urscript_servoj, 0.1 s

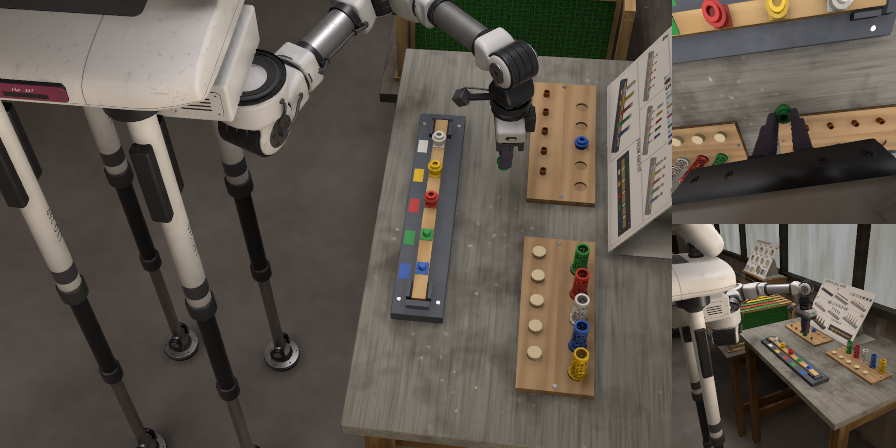R joints -67 97 79 114 79 97 124, 674 74 979, 0 1 -100, -13 99 1, 18. Torso joints 619. Base. Camera 683 -1177 2352, -16 60 -78, 98 18 -7
servoj([-1.1745, 1.6981, 1.3784, 1.9911, 1.3815, 1.6965, 2.1723])
rq_move(214)
set_torso([0.619])
set_base([0.000, 0.000, 0.0000])

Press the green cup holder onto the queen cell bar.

servoj([-1.1478, 1.7103, 1.3603, 2.1173, 1.3394, 1.6788, 2.0170])
rq_move(235)
